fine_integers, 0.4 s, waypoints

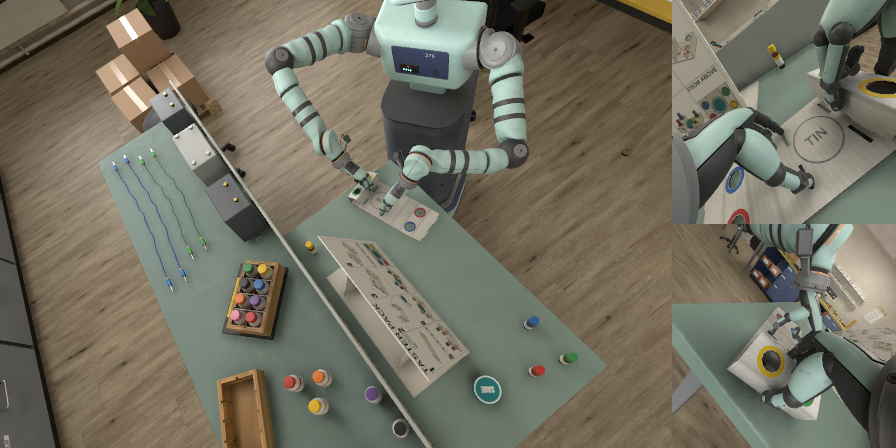R 521 -61 32, 5 17 -98, 33 93 18, 27, tips 12 11 105, 13 65 106, 5 36 60. L 556 38 13, -5 -21 -98, -96 29 -1, 45, tips 16 0 104, 12 -80 105, 5 -36 62. Base. Camera 1099 309 1092, -34 -34 -88, -40 90 -19
52131,-6072,3195,5220,30676,2793,2717,1227,1067,10468,1276,6477,10566,525,3612,6012,55552,3824,1317,17705,-23837,2017,4536,1554,-29,10403,1222,-8015,10507,513,-3636,6236,0,0,0

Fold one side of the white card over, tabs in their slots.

52362,-5835,3207,5244,31009,-1747,3105,1222,762,10467,1273,6789,10563,526,3610,5907,55524,3944,574,17731,-23757,1851,4445,1654,71,10503,1238,-7517,10616,514,-3635,6291,5,-17,-1
